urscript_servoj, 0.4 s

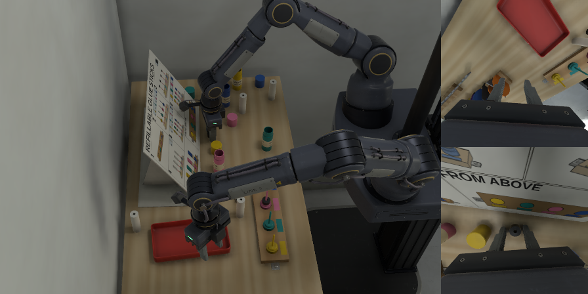R joints -3 60 -6 79 -22 42 6, 558 -184 15, 0 0 -100, 19 -98 0, 36. L joints 10 49 3 58 -29 77 -48, 591 350 182, -9 9 -99, -74 -67 0, 42. Torso joints 557. Base. Camera 636 1059 1430, -6 -64 -77, -100 7 1
servoj([-0.0446, 1.0528, -0.0992, 1.3868, -0.3918, 0.7399, 0.1024]) # right
rq_move(171) # right
servoj([0.1828, 0.8520, 0.0539, 1.0036, -0.5066, 1.3413, -0.8303]) # left
rq_move(158) # left
set_torso([0.557])
set_base([0.000, 0.000, 0.0000])

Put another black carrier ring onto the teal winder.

servoj([-0.0465, 1.0478, -0.0990, 1.3886, -0.3908, 0.7446, 0.1024]) # right
rq_move(254) # right
set_base([0.000, 0.000, 0.0006])
